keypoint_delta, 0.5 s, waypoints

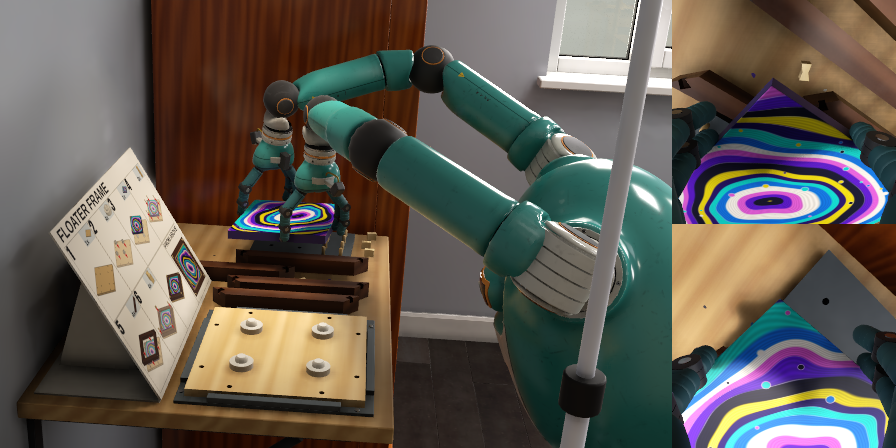R -112 625 1705, -12 98 17, 77 -2 63, 106, tips 0 -61 147, 12 59 147, -12 64 147. L -14 627 1567, -5 100 8, -87 -1 -49, 100, tips 0 59 146, 12 -58 146, -12 -58 147. Base. Camera 736, 2 36 93, 100 -5 0

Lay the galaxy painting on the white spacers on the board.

R501500488499501495505501503t500497499i500503499m500501500 L499499493494500499502501503t500502499i500500500m500501500 B500500500
